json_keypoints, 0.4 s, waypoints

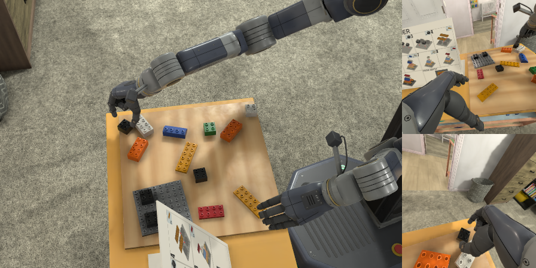R 699 -298 58, 21 15 -97, 57 -82 0, 31, tips 15 15 124, 15 79 126, 6 44 74, -10 40 66, -21 39 60. L 430 120 119, 1 -42 -91, -100 -1 0, 96, tips 15 12 123, 21 -106 124, 4 -106 125, -13 -107 122, -28 -104 102. Base. Camera 799 536 1103, -21 -55 -81, -93 37 0
{"right": {"points": [673.4, -315.6, 173.7, 684.0, -277.0, 57.7, 713.3, -318.9, 57.7], "thumb": [15.1, 15.3, 124.1], "index": [15.4, 78.9, 125.9], "middle": [6.4, 43.8, 74.4], "ring": [-10.0, 40.1, 66.2], "little": [-21.1, 38.8, 59.9]}, "left": {"points": [429.5, 171.0, 227.9, 372.1, 119.3, 119.3, 488.1, 120.7, 119.2], "thumb": [15.0, 12.0, 123.1], "index": [21.1, -105.7, 124.2], "middle": [4.0, -106.2, 125.3], "ring": [-12.6, -106.9, 121.5], "little": [-28.2, -104.4, 102.2]}, "base": [0.0, 0.0, 0.000]}

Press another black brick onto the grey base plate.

{"right": {"points": [672.8, -316.1, 169.9, 683.6, -277.6, 53.9, 713.3, -319.5, 54.1], "thumb": [15.4, 15.0, 124.1], "index": [15.4, 78.7, 125.9], "middle": [6.4, 43.8, 73.7], "ring": [-10.1, 40.2, 66.2], "little": [-20.7, 38.8, 59.9]}, "left": {"points": [429.4, 171.1, 227.6, 372.0, 119.3, 119.1, 488.0, 120.7, 119.0]}, "base": [-0.3, -0.5, 0.000]}
